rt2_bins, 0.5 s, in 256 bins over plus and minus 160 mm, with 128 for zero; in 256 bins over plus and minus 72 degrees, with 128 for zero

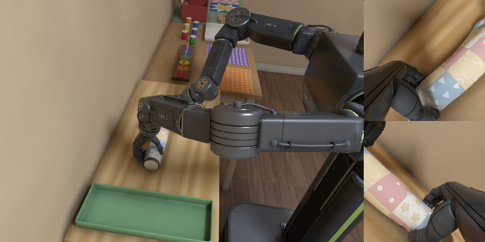R 575 -105 34, 29 0 -96, 95 8 29, 44, tips 13 8 105, 17 65 105, 3 64 105, -11 62 102, -23 60 92. L 578 81 30, -45 0 -89, -89 6 45, 45, tips 12 -9 105, 17 -67 105, 3 -67 105, -11 -65 102, -23 -65 92. Base. Camera 444 664 661, 6 -77 -63, -99 -14 7

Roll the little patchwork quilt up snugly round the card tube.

0 128 128 128 128 128 128 161 128 128 128 128 128 128 128 128 128 128 128 128 128 128 128 128 128 128 128 128 128 160 128 128 128 128 129 128 128 128 128 128 126 128 128 129 128 128 128 128
